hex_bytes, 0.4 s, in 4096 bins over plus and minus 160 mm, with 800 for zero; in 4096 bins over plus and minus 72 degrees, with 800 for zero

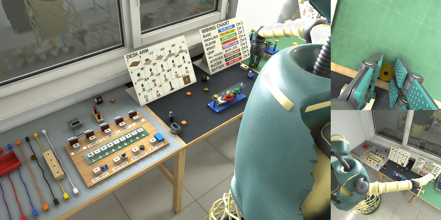R 610 996 1602, 0 100 0, 67 0 -75, 22. Base. Camera 1017, 0 66 75, 100 0 0

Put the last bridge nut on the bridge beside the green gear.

8038087657FC7FC800E55800800800
